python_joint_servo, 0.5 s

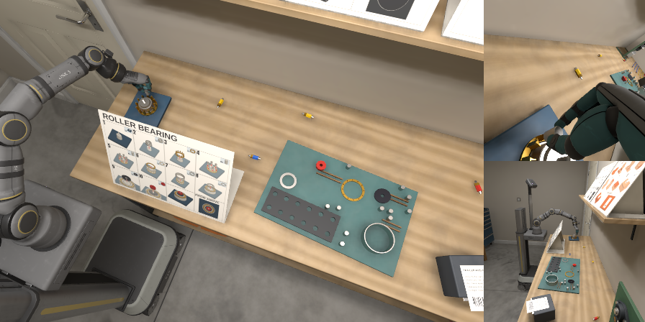R joints -13 48 -21 64 -23 59 81, 623 -86 958, 0 0 -100, 34 -94 0, 3, tips 12 27 104, 13 49 106, 5 37 54. Torso joints 544. Base. Camera 172 -697 1871, 32 18 -93, 37 -93 -5
arm.servo_j([-0.222, 0.834, -0.358, 1.118, -0.404, 1.025, 1.407])
arm.gripper.move(0.003)
arm.move_thumb(0.012, 0.027, 0.104)
arm.move_index(0.013, 0.049, 0.106)
arm.move_middle(0.005, 0.037, 0.054)
torso.move(0.544)
base.move(0.000, 0.000, 0.000)

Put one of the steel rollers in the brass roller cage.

arm.servo_j([-0.245, 0.844, -0.375, 1.142, -0.425, 0.997, 1.443])
arm.gripper.move(0.000)
arm.move_thumb(0.014, 0.036, 0.103)
arm.move_index(0.014, 0.041, 0.104)
arm.move_middle(0.005, 0.037, 0.055)
